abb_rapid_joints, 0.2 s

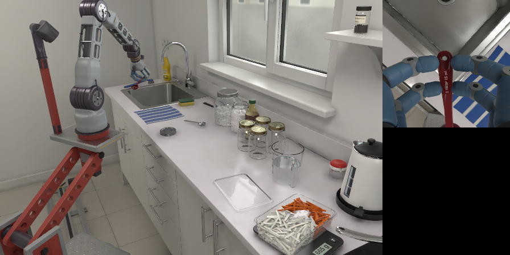R joints -10 16 115 1 27 89, 803 97 1084, 35 7 -93, 18 -98 0, 13, tips 19 -15 130, 18 13 129, -18 14 129, -18 -13 130. Torso joints 464. Base. Camera -851 -1296 1638, 78 49 -39, 51 -86 -5
MoveAbsJ [-9.9,16.5,115.2,0.7,27.4,89.0], vmax, fine, tool0;
g_MoveTo 12.7;
Set_thumb [18.5,-15.3,129.8];
Set_index [18.4,13.4,129.4];
Set_middle [-18.4,13.6,129.4];
Set_ring [-18.4,-12.9,130.0];
Set_torso [463.6];
Set_base [0.0,0.0,0.0];

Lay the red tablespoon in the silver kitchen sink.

MoveAbsJ [-9.6,23.2,108.3,0.9,27.4,88.6], vmax, fine, tool0;
g_MoveTo 0.0;
Set_thumb [18.5,-7.6,125.4];
Set_index [18.4,-0.7,120.4];
Set_middle [-18.4,2.6,124.1];
Set_ring [-18.4,0.7,122.3];
Set_base [-0.1,0.0,0.0];
